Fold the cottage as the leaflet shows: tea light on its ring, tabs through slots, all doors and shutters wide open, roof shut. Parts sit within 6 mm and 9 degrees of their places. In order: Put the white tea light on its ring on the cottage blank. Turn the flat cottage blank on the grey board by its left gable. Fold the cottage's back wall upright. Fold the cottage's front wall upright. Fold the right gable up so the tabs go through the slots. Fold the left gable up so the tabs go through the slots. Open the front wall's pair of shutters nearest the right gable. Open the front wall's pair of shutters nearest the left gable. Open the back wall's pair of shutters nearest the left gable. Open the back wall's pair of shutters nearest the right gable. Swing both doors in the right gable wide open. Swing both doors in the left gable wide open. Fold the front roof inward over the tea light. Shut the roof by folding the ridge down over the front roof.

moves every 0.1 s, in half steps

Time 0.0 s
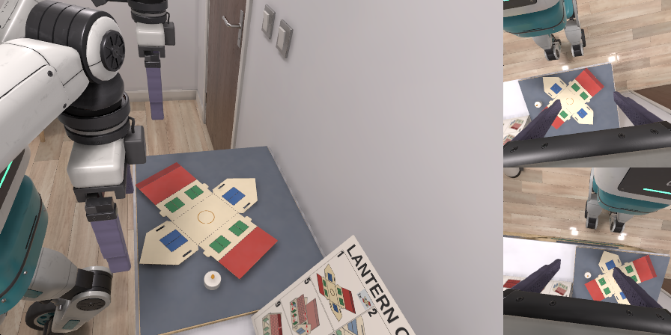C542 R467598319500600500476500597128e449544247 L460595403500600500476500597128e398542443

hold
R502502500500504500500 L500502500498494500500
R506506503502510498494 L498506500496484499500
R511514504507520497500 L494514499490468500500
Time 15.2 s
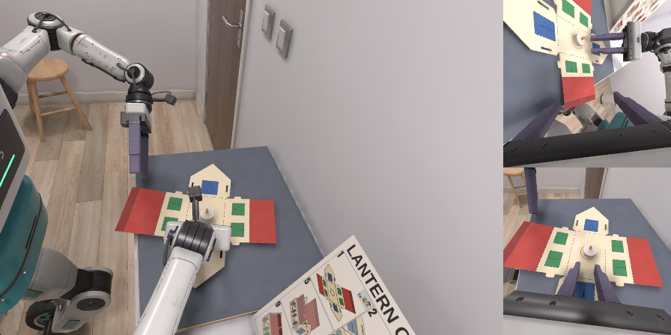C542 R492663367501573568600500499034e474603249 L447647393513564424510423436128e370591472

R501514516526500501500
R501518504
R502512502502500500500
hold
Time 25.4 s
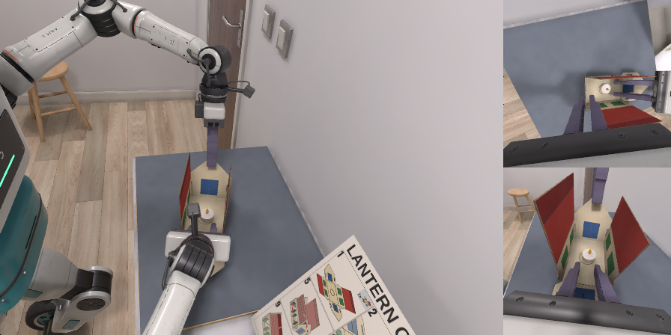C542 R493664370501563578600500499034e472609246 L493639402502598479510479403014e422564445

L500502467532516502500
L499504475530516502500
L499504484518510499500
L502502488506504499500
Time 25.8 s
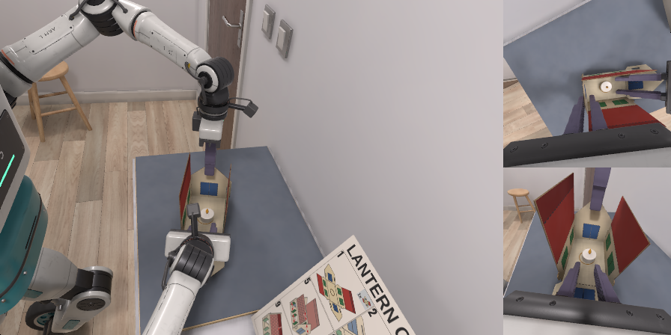C542 R493664370501563578600500499034e472609246 L493640396500600500500500400014e428559433

hold
hold
L501502504
L502502513498500500486
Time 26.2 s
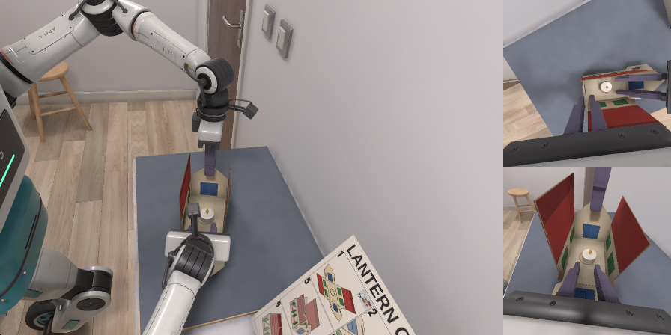C542 R493664370501563578600500499034e472609246 L493640396500600500499500400014e429559433

L502502513
hold
L500500500
hold
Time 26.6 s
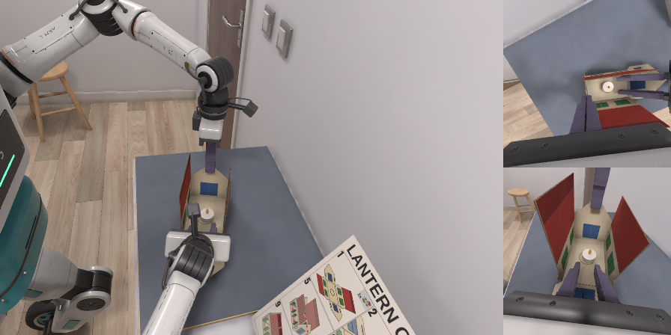C542 R493664370501563578600500499034e472609246 L493640398500600500499500400001e428560434

hold
R499510496494500501500
R498500491488500500500e507472505
R497488485482498501500
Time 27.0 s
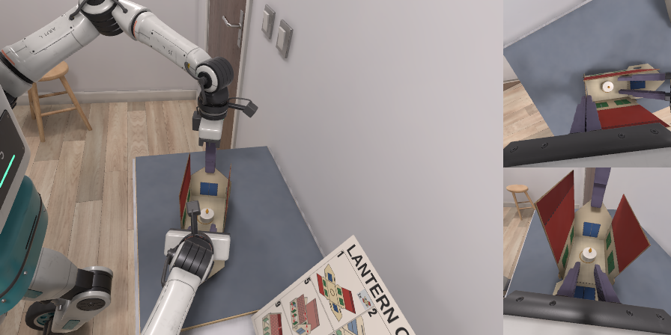C542 R493664369501567574600500499034e472607247 L493640398500600500499500400000e428560434

R498480469473498501500
R499480451465500502516
R499486439461500501500
R500492435461500501540
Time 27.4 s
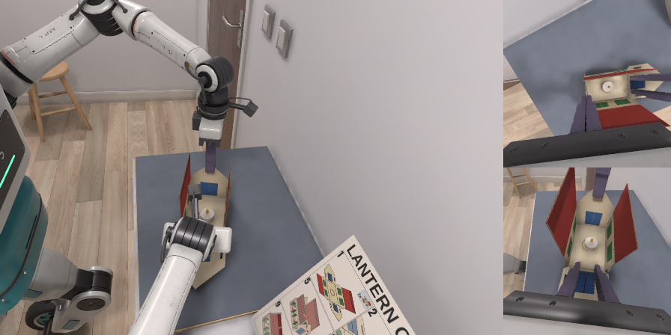C542 R492660358500583555600500499036e473597248 L493640398500600500499500400000e428560434

R499498441461500501540
R499500449463500501540
R499502463464500499540
R499506473462500499540
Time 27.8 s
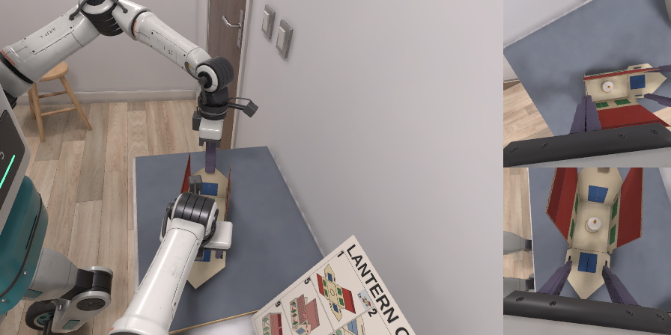C542 R492660348500594534600500499074e475589253 L493640398500600500499500400000e428560434

R501510484463500501540
R501512492465500502540
R501514494467500500520
R500514498470500498500
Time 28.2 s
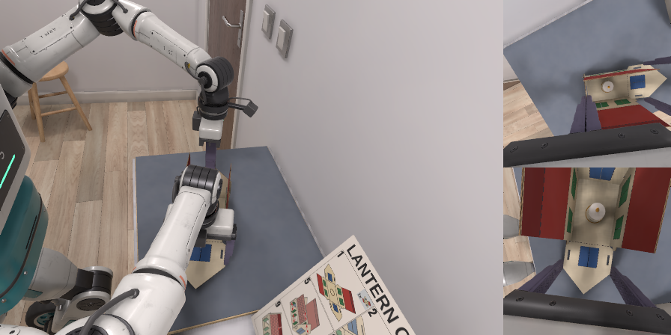C542 R493663346500600505600500499118e478584268 L493640398500600500499500400000e428560434

R498508500482500499500
hold
hold
hold
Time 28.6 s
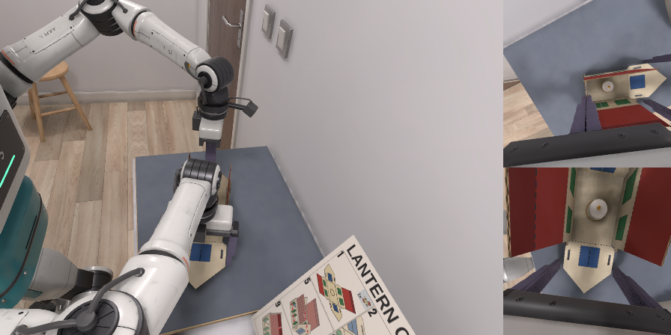C542 R492663346500600500600500499128e478584273 L493640398500600500499500400000e428560434

hold
hold
R502512500500498502500
R504520501
R504518501
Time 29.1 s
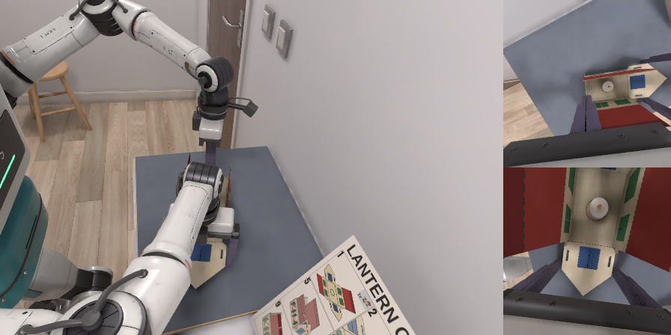C542 R493666346499600500600501500128e478585274 L493640398500600500499500400000e428560434

R502510500
R500506500
hold
R500502500500500500489
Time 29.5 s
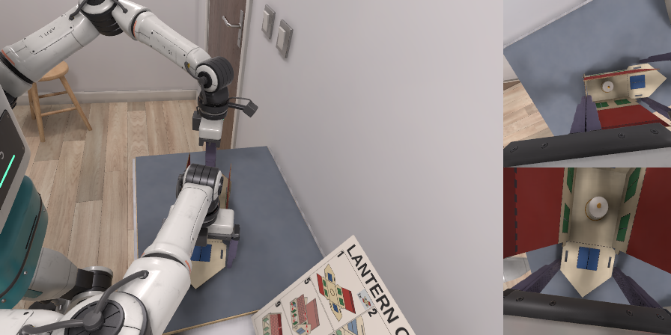C542 R493667346500600500600500500128e478586274 L493640398500600500499500400000e428560434

Re500494502
hold
hold
hold
hold
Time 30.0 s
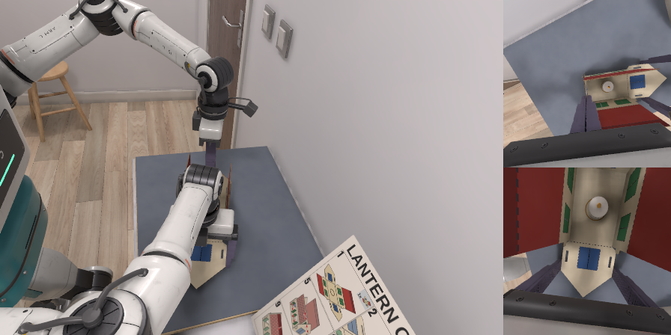C542 R493667346500600500600500500121e478585274 L493640398500600500499500400000e428559434

R500496502508500500494
R499486504524500500500
R500470510535500500500
R501458518540500501500
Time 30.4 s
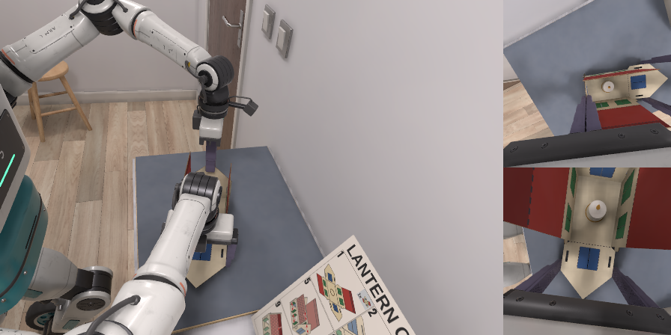C542 R493665346500600510600500500121e477586265 L493639398500600499499499400000e428559435

R501456527542500502500
R502456535542502502500
R501462539542502502500
R500470543542502502500
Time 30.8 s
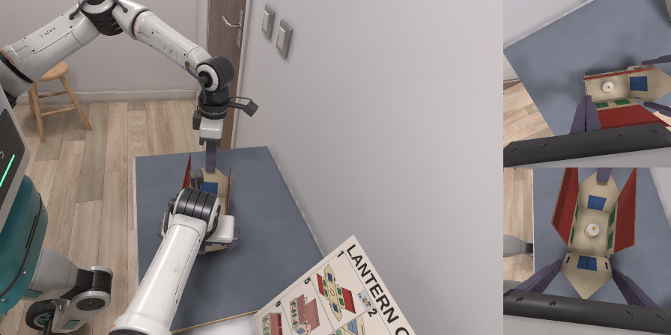C542 R493656353500591541600500501121e475589252 L493640398500600500499500400000e428559434

R502478541542502502500
R502488535542502502500
R502494531543502500500
R501498529540502501500
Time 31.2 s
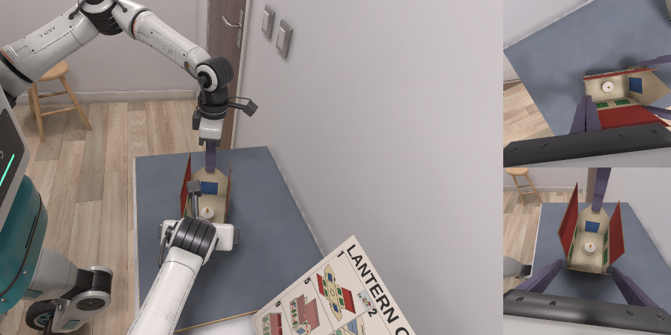C542 R493652360500575567600500501121e471598243 L493640398501600501499501400000e428559434

R501502525530502502500
R503506519516502501500
R503508515e504502509
R502508513
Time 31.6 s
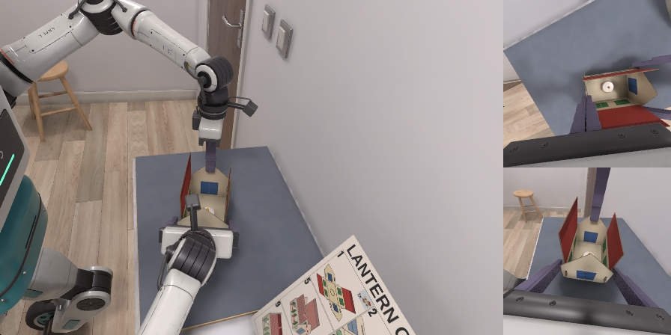C542 R493652364499564577600500501121e470603241 L493640398501600501499501400000e428559434

hold
R502508502
R502508500 L499502496498500502518
hold
hold
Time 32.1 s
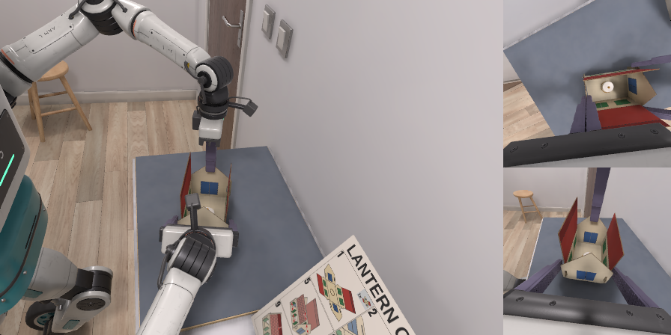C542 R493652364499564577600500501121e470602241 L493640398501600500499500400006e428559434

R502508500
hold
hold
L500488500
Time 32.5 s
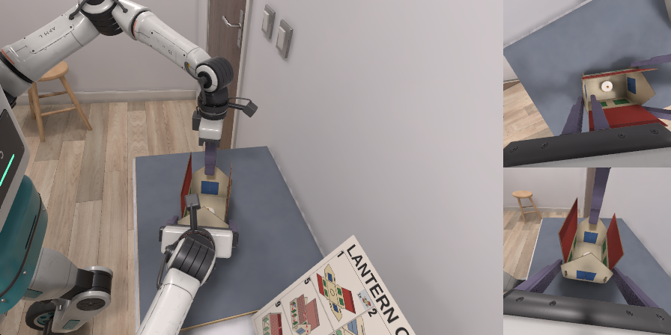C542 R493652364500564577600500500121e470602241 L493640398500600500499500400018e428560434

L502468500
L507454497500500498500
L512450492501500492500e488474490
L517462483500498488490e488474488
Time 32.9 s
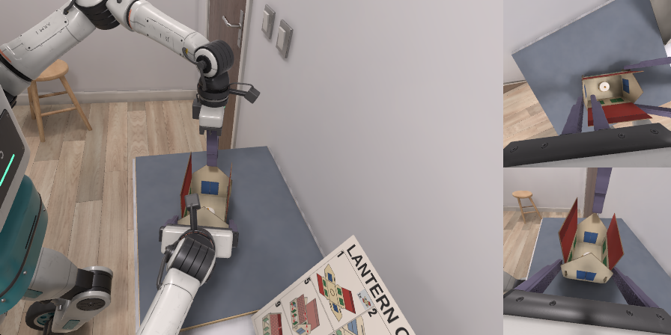C542 R493652364500564577600500500121e470602241 L494631397503600500499500400018e426556433

L518484469499498486500
L520518461501500486482
L520552461501500486500
L520580471498500487500
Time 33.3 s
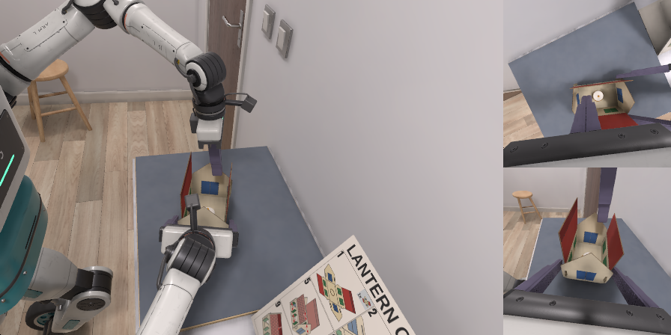C542 R493652364500564577600500500121e470603241 L498636389515599500500500400000e427555430

L521594488498500487500
L515578497500500490500
L506538499499500494500
hold
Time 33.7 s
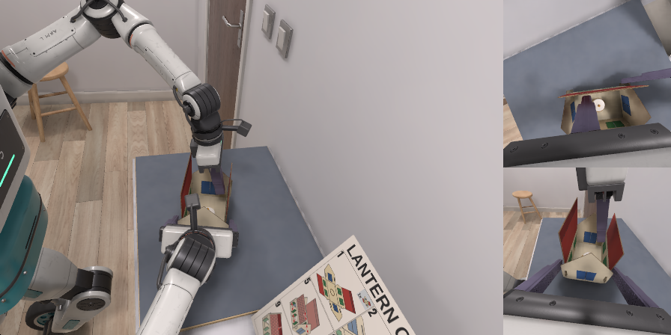C542 R493652364500564577600500500121e470603241 L501649388521598500500500400000e430560431

hold
hold
hold
L503522505
L506542509500502498500
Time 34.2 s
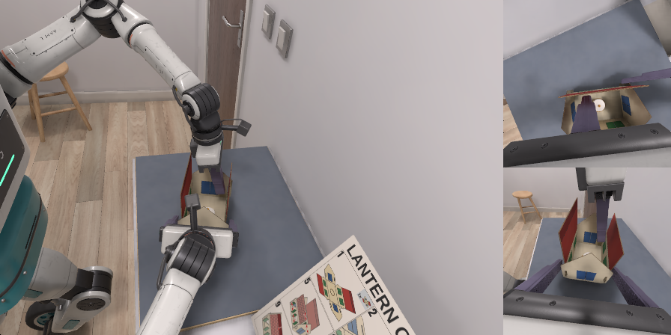C542 R493652364500564577600500500121e470603241 L501650388521598500500500400000e430560431

L513548508501502492500
L520542504501500486500e508526512
L522532500499500482500e503526517
L518524499499500482524e499516514
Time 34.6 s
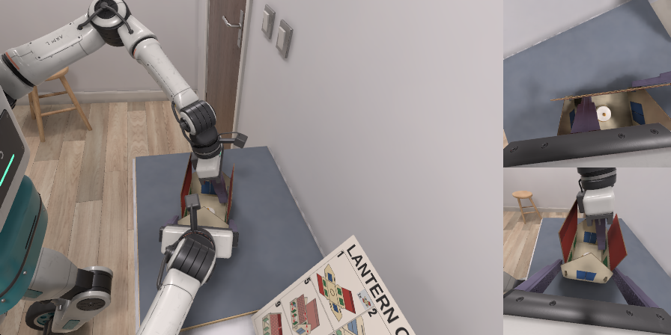C542 R493652364500564577600500500121e470603241 L505659389530596500499500400000e432565434

hold
L502504498
L502502500
hold
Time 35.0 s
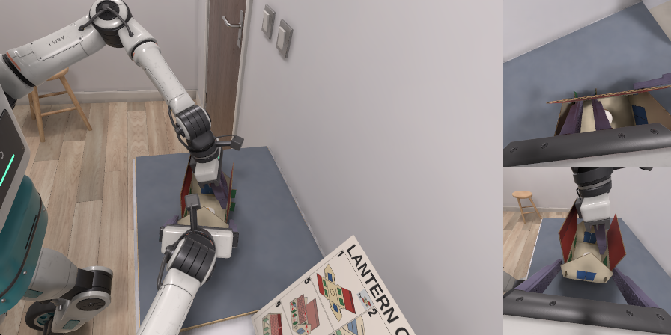C542 R493652364500564577600500500121e470603241 L506661389534594500499500400022e432566434

hold
L500502502500500500492
hold
hold
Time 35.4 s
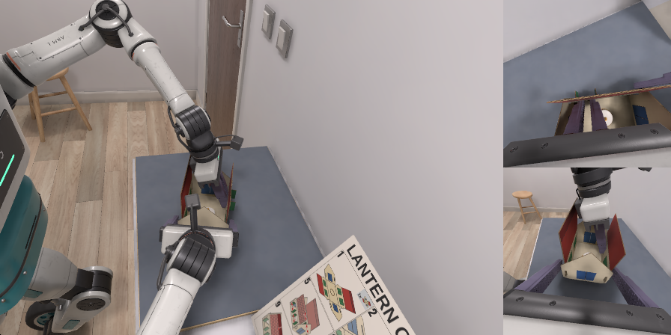C542 R493652364500564577600500500121e470603241 L506661389534594500499500400014e432566434

hold
L500498500500500502486
L494488499500500508500
L486478499499500516500
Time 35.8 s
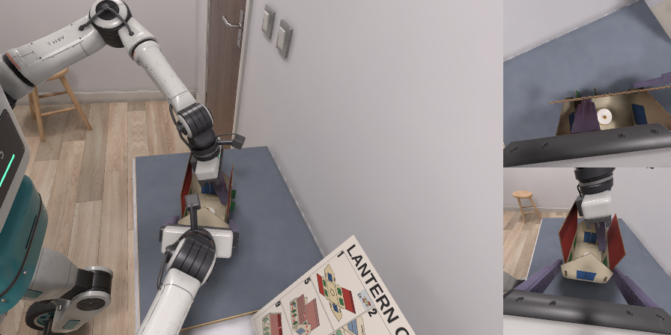C542 R493652364500564577600500500121e470603241 L505659389530595500499500400000e432566434

L480470498499502518500
L479470494501502516500
L486478467
L492490435
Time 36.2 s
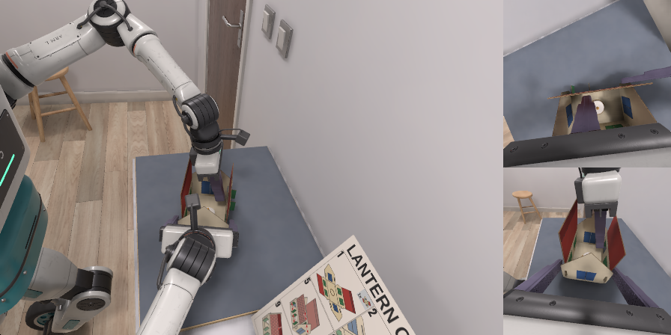C542 R493652364500564577600500500121e470603241 L501654384521598500498500400000e432564432

L498500422500498502500
L504508425500498500500
L513522454500500492500
L523532484499500484500
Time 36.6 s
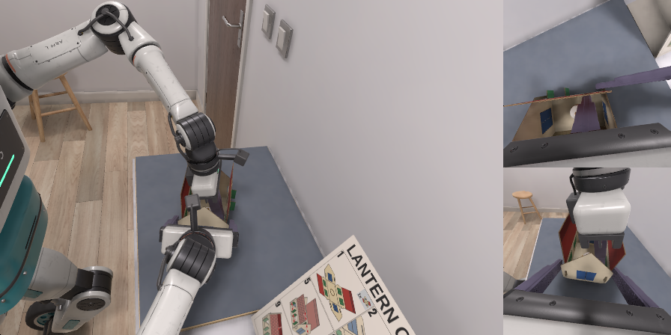C542 R493652364500564577600500500121e470603241 L503657371525597500499501400000e438564422

L522532500499500482500
L516524499499502484524
L510514500498500489500
L504504501499500496500
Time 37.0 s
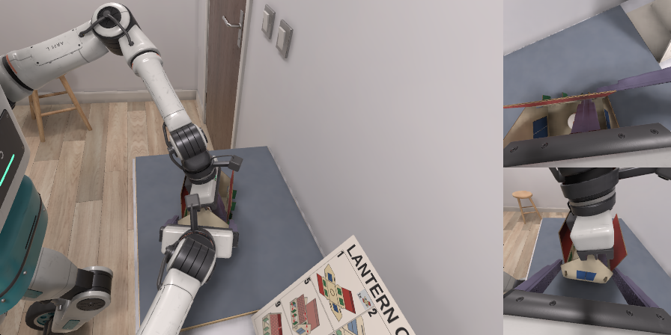C542 R493652364500564577600500500121e470603241 L506661371534594500499500400000e438565422

hold
L500500500
hold
L500500500500500500492
Le499494494
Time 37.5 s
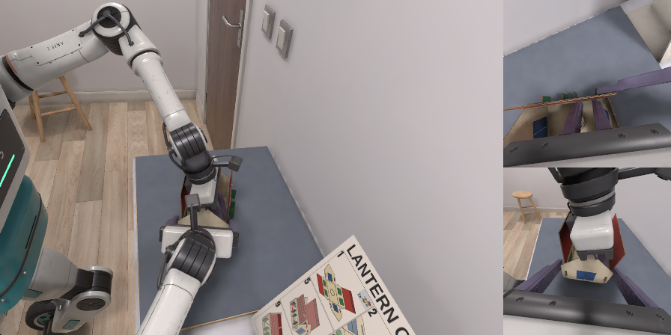C542 R493652364500564577600500500121e470603241 L506661371534594500499500400022e438565423

hold
hold
L500500502500500502486
L491490502500500510500
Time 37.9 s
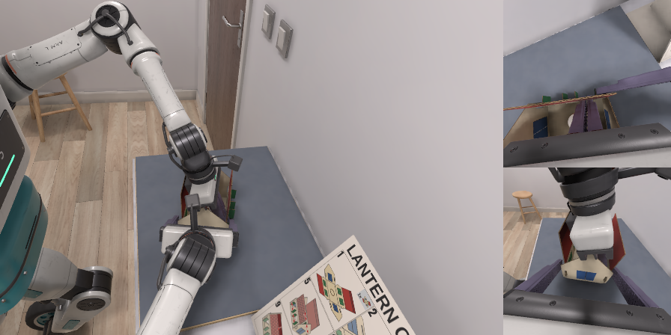C542 R493652364500564577600500500121e470603241 L506661371534594499499500400000e438564422

L484478501501500516500
L480470498501500518500
L478472500501500518500
L469482502501500525500
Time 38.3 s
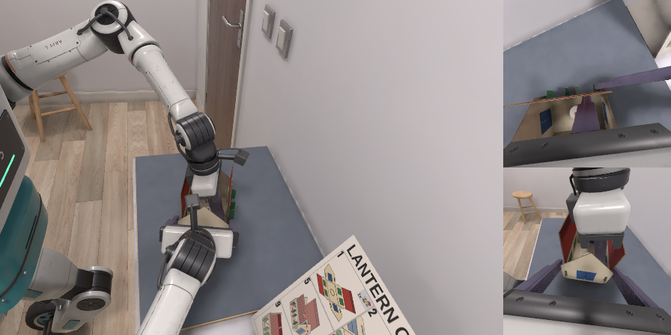C542 R493652364500564577600500500121e470603241 L501655371522598500499500400000e437564422

L459492500500500533500
L453498499501500537500
L453496501501500537500
L453496501501500539500
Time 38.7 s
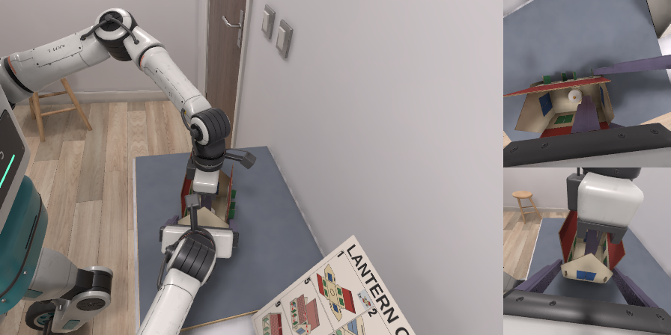C542 R493652364500564577600500500121e470603241 L492654372496600500499500400000e440567420

L457496500500500535500
L474498499500500522500
hold
hold
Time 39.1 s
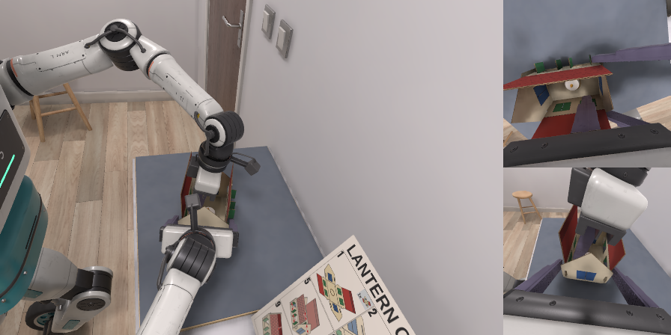C542 R493652364500564577600500500121e470603241 L486653371479598500499500400000e442571417

hold
hold
L498506502
L493514503
L485524503501500506500
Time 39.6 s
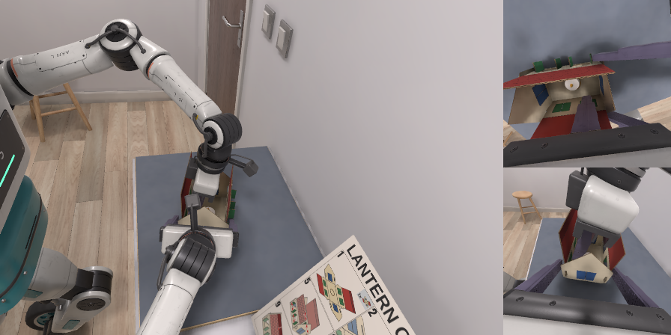C542 R493652364500564577600500500121e470603241 L485655372479598500499500400000e442571417

L479532502501500514500
L480532500501500518500
L486524499499500518524
L490514500500500512500
